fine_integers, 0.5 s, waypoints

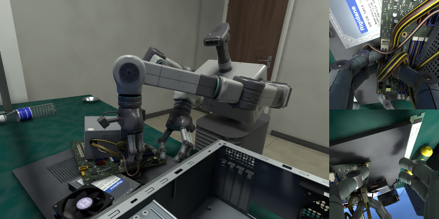R 755 183 43, 55 31 -78, -13 95 28, 45, tips 0 -31 146, 12 30 147, -12 30 146. L 872 139 65, 3 3 -100, -13 -99 -4, 3, tips 0 9 144, 12 -11 146, -12 -11 146. Camera 1114 528 355, -65 -70 -31, -74 67 5
75453,18273,4310,-483,25072,4164,4472,0,-3149,14577,1152,3032,14668,-1152,3033,14639,87168,13862,6454,-31014,1987,-411,288,0,895,14376,1151,-1057,14591,-1151,-1149,14622

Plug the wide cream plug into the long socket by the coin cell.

75504,18273,3828,-447,25132,4227,4905,0,-3550,14577,1152,3000,14659,-1151,3001,14631,87464,13959,5714,-30864,2008,-779,0,0,-2672,11702,1152,1994,12825,-1151,1912,12896
